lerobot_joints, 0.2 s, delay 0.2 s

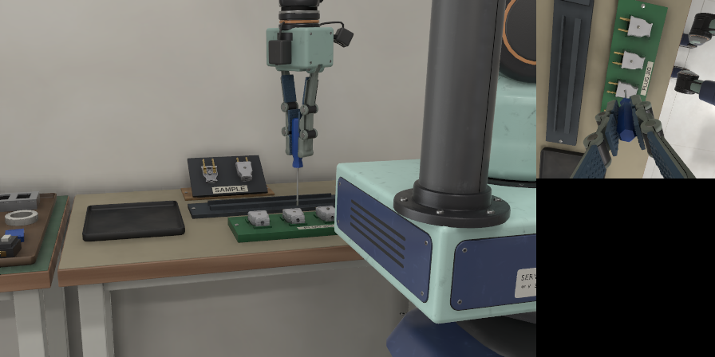R joints -69 36 -66 119 41 53 44, 421 104 996, 0 -2 -100, -90 -43 1, 16. Torso joints 408. Base. Camera -486 393 1179, 94 -24 -25, -25 -97 1
{"j1.pos": -68.8, "j2.pos": 35.8, "j3.pos": -66.2, "j4.pos": 119.3, "j5.pos": 40.6, "j6.pos": 52.7, "j7.pos": 43.8, "grip.pos": 12, "t1.pos": 408.2, "forward.pos": 0.0, "left.pos": 0.0, "turn_left.pos": 0.0}

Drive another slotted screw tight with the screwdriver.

{"j1.pos": -61.3, "j2.pos": 29.2, "j3.pos": -60.3, "j4.pos": 119.7, "j5.pos": 31.6, "j6.pos": 50.0, "j7.pos": 14.0, "grip.pos": 0, "t1.pos": 408.6, "forward.pos": 0.0, "left.pos": 0.0, "turn_left.pos": 0.0}
